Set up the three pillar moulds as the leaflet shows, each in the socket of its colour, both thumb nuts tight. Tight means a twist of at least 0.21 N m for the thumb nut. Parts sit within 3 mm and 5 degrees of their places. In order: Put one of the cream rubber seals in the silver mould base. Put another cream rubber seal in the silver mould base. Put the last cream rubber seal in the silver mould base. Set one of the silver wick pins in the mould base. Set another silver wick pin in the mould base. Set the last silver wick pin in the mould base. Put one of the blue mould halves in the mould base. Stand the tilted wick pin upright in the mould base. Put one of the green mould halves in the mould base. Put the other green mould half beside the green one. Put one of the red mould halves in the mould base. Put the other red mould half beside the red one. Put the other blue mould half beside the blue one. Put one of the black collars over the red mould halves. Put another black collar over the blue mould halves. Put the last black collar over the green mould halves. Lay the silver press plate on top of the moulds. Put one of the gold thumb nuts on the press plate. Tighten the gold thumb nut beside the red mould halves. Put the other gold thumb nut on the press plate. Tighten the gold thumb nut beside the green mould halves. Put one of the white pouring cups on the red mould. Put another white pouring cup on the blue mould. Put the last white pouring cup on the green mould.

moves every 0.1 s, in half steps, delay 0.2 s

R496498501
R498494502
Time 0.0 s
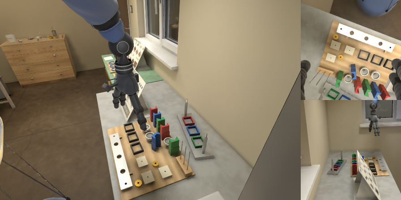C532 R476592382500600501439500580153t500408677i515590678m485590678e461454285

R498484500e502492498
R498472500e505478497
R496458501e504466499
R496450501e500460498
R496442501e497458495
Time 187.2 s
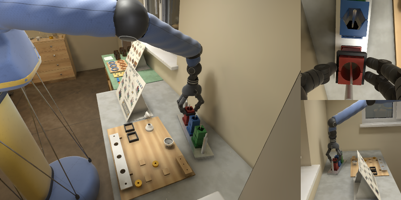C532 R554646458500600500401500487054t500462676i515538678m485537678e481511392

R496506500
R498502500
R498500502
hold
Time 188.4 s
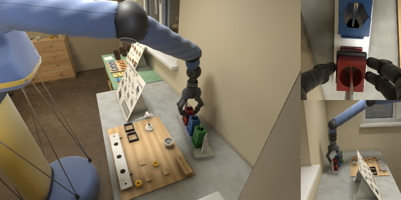C532 R554650458500600500401500487059t500459676i515540678m485540678e481513393

Rt500498500i500502500m500502500
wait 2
R496494500
R496484500
R496470500
R496448500
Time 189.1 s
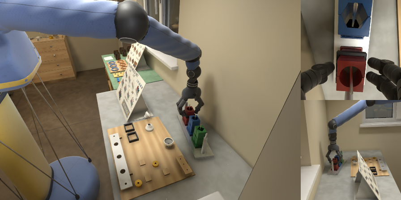C532 R554649458500600500401500487063t500456676i515542678m485542678e481512392

R490432501500498500500t500499500i500501500m500502500
R476418502
R458412499500498500500
R436426496500496502500
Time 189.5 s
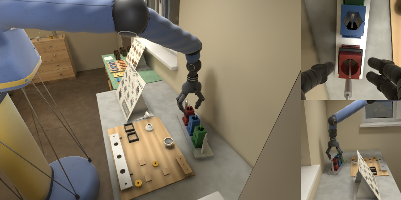C532 R552636458501600500401501486065t500456676i515543678m485543678e481504387

R413448494500494502500
R395480493500494502500e490482443
R383504492500494502500
R377524492500494504500
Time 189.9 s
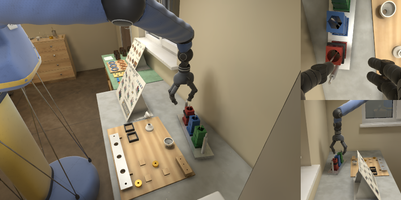C532 R536625457502600501402502483065t500456676i515543678m485544678e479496373

R375532492498494504500
R377540490498492502500e494524468
R377540492500492502500e492520470
R377540490500494502500
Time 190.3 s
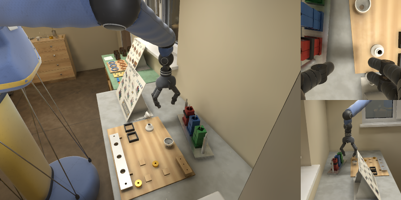C532 R508633454501600500403501477065t500456676i515543678m485544678e477498363

R377542492500494502500
R381544492500494502500
R383546492500492502500
R387548491500492502500e495536492
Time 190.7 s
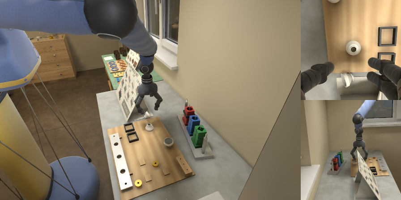C532 R486641452501600500404501473065t500456676i515543678m485544678e476504358

R393552493500494502500e498536498
R411550494500496502500
R433546494500496502500
R460536497
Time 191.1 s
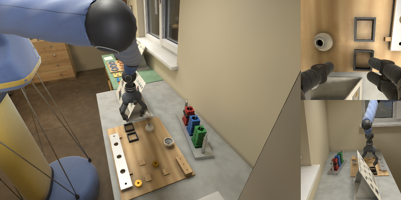C532 R465652451500600500405500469065t500456676i515543678m485544678e475512358

R478526499
R492512501
hold
hold
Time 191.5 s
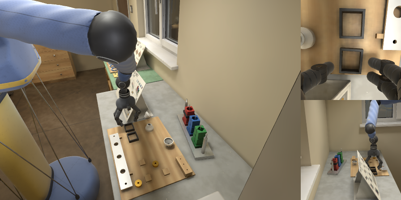C532 R460658450500600500405500468065t500456676i515543678m485544678e475517358

hold
hold
R498496502
hold
hold
R498498502
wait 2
R498506500
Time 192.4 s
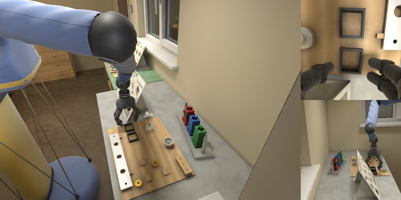C532 R460658450500600500405500468065t500456676i515543678m485544678e475517358

R498518500
R498528500
R498530502
R498528502500500498500
R498524502
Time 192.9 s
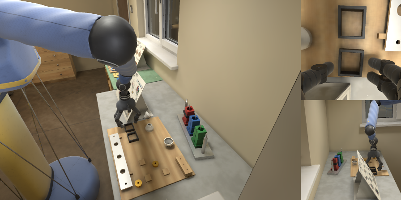C532 R460664450499600500405499468065t500456676i515543678m485544678e475520359

R498516500
R498508500
R498502500
hold
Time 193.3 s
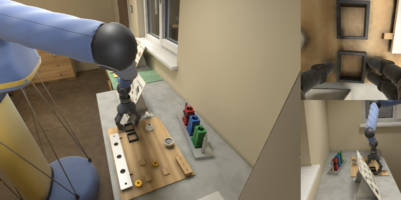C532 R460668450500600500405500468065t500456676i515543678m485544678e474523360

Rt500504500i500496500m500496500
Rt500505500i500495500m500495500
hold
Rt500505500i500495500m500495500
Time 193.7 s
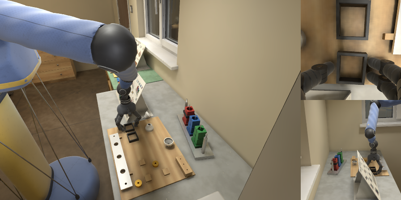C532 R460668450500600500405500468060t500459676i515540678m485541678e474523360

Rt500505500i500495500m500495500
Rt500499500i500501500
Rt500502500i500499500m500499500
Rt500506499i500496499m500497499
hold
Rt500507498i500495499m500496499
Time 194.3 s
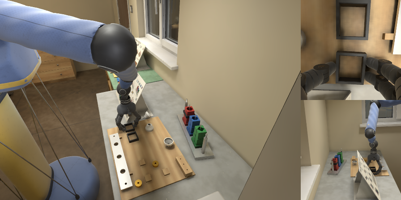C532 R460668450500600500405500468054t500461677i515538678m485538678e474523360

Rt500506499
Rm500495500
hold
R498496502
R500486502e502486498
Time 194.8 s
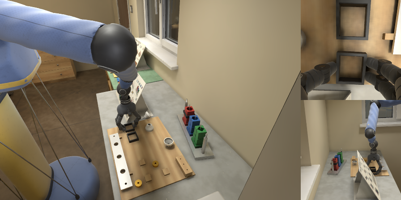C532 R460668450500600500405500468054t500462677i515537678m485538678e474523360

R504472500
R520456499500502500500
R538446496
R564436492500504500500
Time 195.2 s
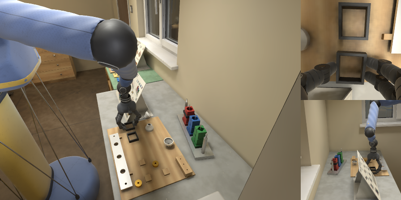C532 R462663450500600500405500469054t500462677i515537678m485538678e475519359

R585432488500504500500
R599436486498506500500e499452480
R605440485498506500500e499456486
R611442485500506500500e499460490
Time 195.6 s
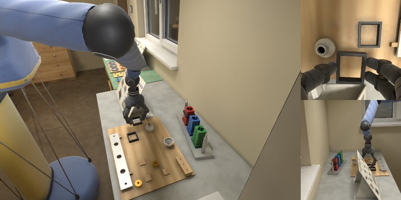C532 R479650447500600500404500471054t500462677i515537678m485538678e474510354

R611444483500506500500e502466498
R611446485498506498500e502468504
R611446485498508498500e505474512
R613448485500508498500e507476514
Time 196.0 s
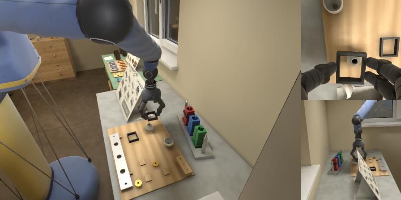C532 R502639444499600500403499476054t500462677i515537678m485538678e474502353

R613452483500506498500e507482518
R615452485500506498500e510482527
R613454485498506498500e513484541
R613462483498506498500e515492545
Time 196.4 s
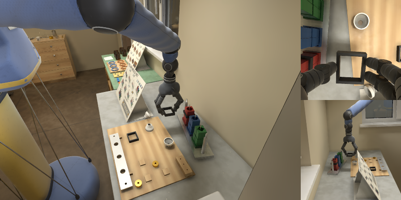C532 R530628440499600501402499481054t500462677i515537678m485538678e475496357

R611472485500506498500e515502551
R597496486500506498500e516516557
R577518489e516528559
R550538493498504496500e513538549
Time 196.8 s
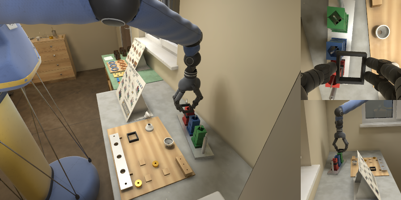C532 R550624437499600501401499485054t500462677i515537678m485538678e478495367

R528546496e506538538
R508542497
R500530500
R496516502
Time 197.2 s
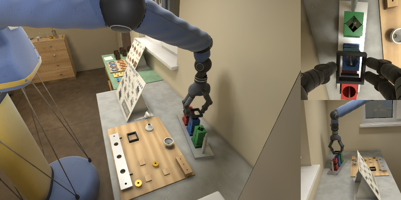C532 R558633436499600500401499487054t500462677i515537678m485538678e480501374

hold
R496496500
hold
hold
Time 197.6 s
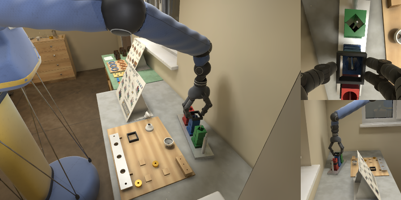C532 R558636436500600500401500487054t500462677i515537678m485538678e480503374

hold
R496500500
R496504500502500500500
R494508500502500502500
R496510500
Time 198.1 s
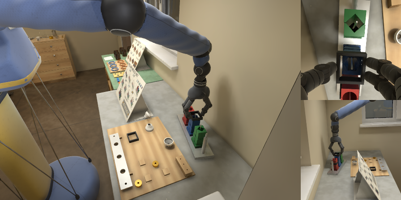C532 R558637436500600500401500487054t500462677i515537678m485538678e480503373

R496510500
R496510500
R496508500
R496506502
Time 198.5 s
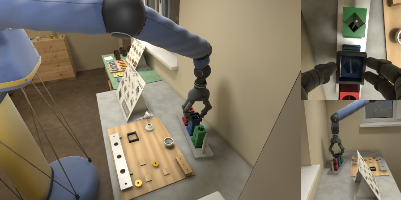C532 R557639436499600501401499487054t500462677i515537678m485538678e480505374

hold
hold
hold
hold
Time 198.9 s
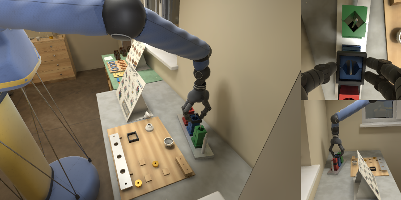C532 R557641436499600501401499487054t500462677i515537678m485538678e480506374

R496502500
R496510500
R496518500
R498520502
R498522502
R496520500
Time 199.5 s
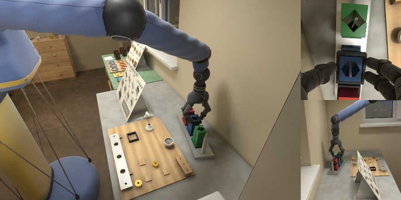C532 R557644436499600501401499487054t500462677i515537678m485538678e480508375

R496516500
R498512500
R498506500
R496504500
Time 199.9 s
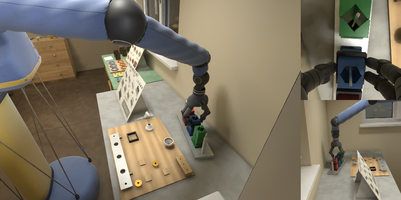C532 R557649436499600501401499487054t500462677i515537678m485538678e480511377

hold
hold
Rt500505499i500497500m500496499
Rt500502500i500499500m500499500
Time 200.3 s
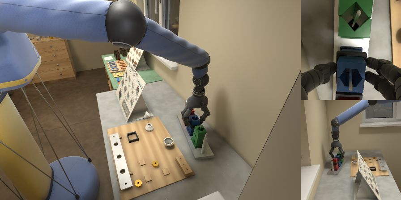C532 R557650436499600501401499487054t500461677i515538678m485538678e480512377

Rt500499500i500501500m500501500
Rt500498500i500502500m500502500
Rt500497500i500503500m500503500
R498496502t500496500i500504500m500504500
Ri500503500
hold
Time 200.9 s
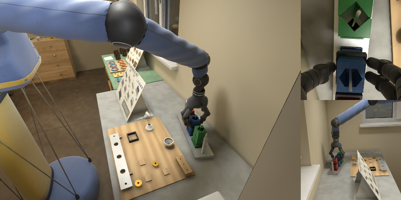C532 R557650436499600501401499487060t500458677i515541678m485541678e480512377

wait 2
R498494500
R498482500
R496468500
R494444500
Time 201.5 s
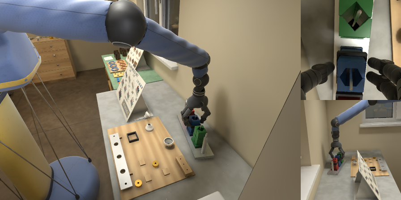C532 R557649436499600501401499487064t500456677i515542678m485542678e480511377

R486424501t500499500i500501500m500501500
R470410500
R450410499500496502500t500499500
R424430495500494502500i500501500e488452443
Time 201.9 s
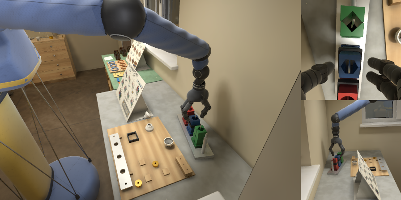C532 R553632436500600501401500487065t500456677i515543678m485543678e479502370

R401458494500492502500
R381492492500492502500
R373518492500492502500
R369536492498490502500e483518449
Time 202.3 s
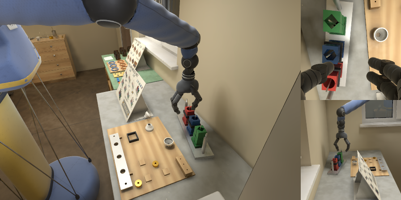C532 R536625434501600501402501482065t500455677i515543678m485543678e475494355

R369540494498490502500e485518459
R369544494500490502500e485522461
R371546492500490502500
R373548492500490502500
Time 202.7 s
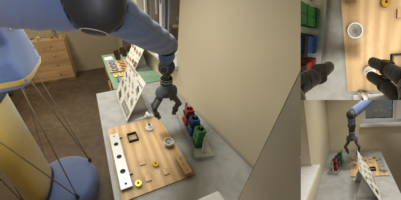C532 R507635432501600500403501474065t500455677i515543678m485543678e471497344

R375550492500492502500
R379552492500492502500e489536479
R385556493500492502500e491538487
R405554494500494502500e493538492
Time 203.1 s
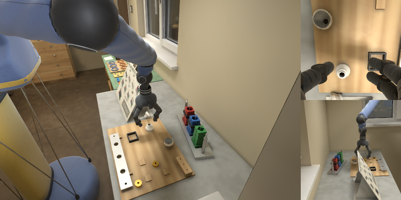C532 R482646430501600500405500468066t500455677i515543678m485543678e468504339

R426552497500494502500e496538498
R452542497e498528500
R474528500
R490512501
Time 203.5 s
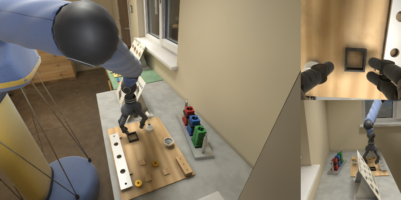C532 R469657429500600500406500465066t500455677i515543678m485543678e468511339

hold
R498498500
hold
hold
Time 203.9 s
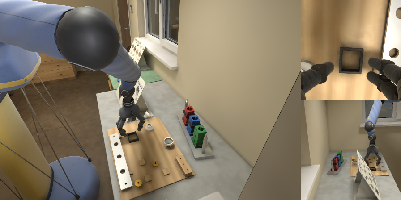C532 R468658429500600500406500465066t500455677i515543678m485543678e468512339

hold
R498506502
R498516500
R498526500
R498530500
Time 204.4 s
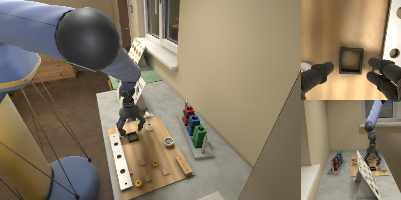C532 R468660429499600500406499465066t500455677i515543678m485543678e468514339

R498530500
R496524500
R498516502
R498510500
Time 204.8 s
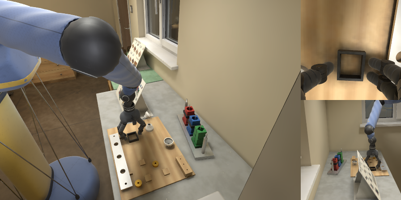C532 R468667429499600500406499465066t500455677i515543678m485543678e468518341

hold
hold
Rt500504500i500496500m500496500
Rt500505500i500495500m500495500
